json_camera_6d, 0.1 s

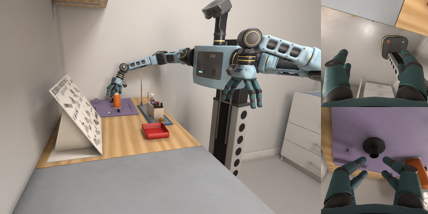R -357 -88 1455, -37 92 -15, 76 20 -62, 34, tips 18 -25 131, 19 25 130, -19 25 131, -19 -25 131. L 304 -26 750, -2 96 29, -51 -26 82, 112, tips 19 66 131, 19 -66 131, -19 -66 131, -19 66 131. Base. Camera 406, 2 -96 -29
{"right": {"position": [-0.357, -0.088, 1.455], "rotation": [0.538, 0.344, 0.770, 0.758, 0.203, -0.620], "gripper": 0.034, "thumb": [0.018, -0.025, 0.131], "index": [0.019, 0.025, 0.130], "middle": [-0.019, 0.025, 0.131], "ring": [-0.019, -0.025, 0.131]}, "left": {"position": [0.304, -0.026, 0.750], "rotation": [-0.859, 0.135, -0.494, -0.512, -0.257, 0.820], "gripper": 0.112, "thumb": [0.019, 0.066, 0.131], "index": [0.019, -0.066, 0.131], "middle": [-0.019, -0.066, 0.131], "ring": [-0.019, 0.066, 0.131]}, "base": [0.000, 0.000, 0.000]}

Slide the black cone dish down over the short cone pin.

{"right": {"position": [-0.357, -0.074, 1.459], "rotation": [0.539, 0.343, 0.769, 0.757, 0.204, -0.621], "gripper": 0.034, "thumb": [0.018, -0.025, 0.131], "index": [0.019, 0.025, 0.130], "middle": [-0.019, 0.025, 0.131], "ring": [-0.019, -0.025, 0.131]}, "left": {"position": [0.304, -0.026, 0.750], "rotation": [-0.859, 0.136, -0.494, -0.512, -0.257, 0.819], "gripper": 0.112, "thumb": [0.019, 0.066, 0.131], "index": [0.019, -0.066, 0.131], "middle": [-0.019, -0.066, 0.131], "ring": [-0.019, 0.066, 0.131]}, "base": [0.000, 0.000, 0.000]}
